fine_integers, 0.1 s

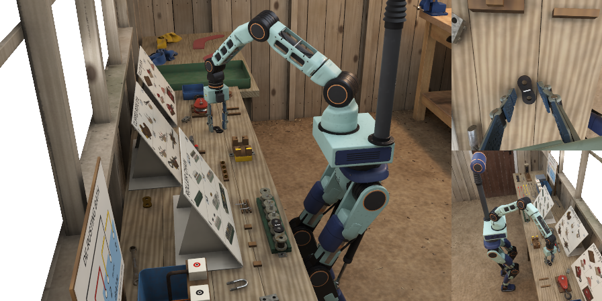R 447 -397 22, 0 0 -100, -95 -30 0, 51. Base. Camera 599 1734 1007, -8 -88 -46, -99 10 -3
44748,-39719,2169,-25281,18591,-6,5058,0,0,0

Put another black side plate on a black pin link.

44748,-39717,1969,-25270,18563,-4,1464,2,12,0
